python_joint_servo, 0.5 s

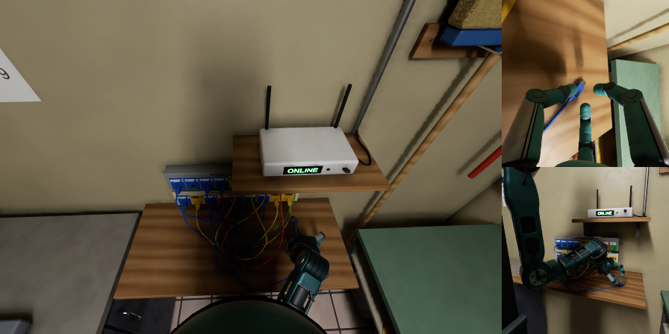R joints 36 -5 114 26 -78 67, 420 -236 938, 40 -58 -71, -52 -78 35, 31, tips 0 -24 152, 20 12 152, -21 12 152. Torso joints 779. Base. Camera 110 -3 1678, 68 -2 -73, -3 -100 0
arm.servo_j([0.637, -0.093, 1.996, 0.450, -1.364, 1.176])
arm.gripper.move(0.031)
arm.move_thumb(0.000, -0.024, 0.152)
arm.move_index(0.020, 0.012, 0.152)
arm.move_middle(-0.021, 0.012, 0.152)
torso.move(0.779)
base.move(0.000, 0.000, 0.000)

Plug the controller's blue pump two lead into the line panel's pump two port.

arm.servo_j([0.644, -0.082, 1.883, 0.465, -1.275, 1.123])
arm.gripper.move(0.028)
arm.move_thumb(0.000, -0.022, 0.152)
arm.move_index(0.018, 0.011, 0.152)
arm.move_middle(-0.019, 0.011, 0.152)
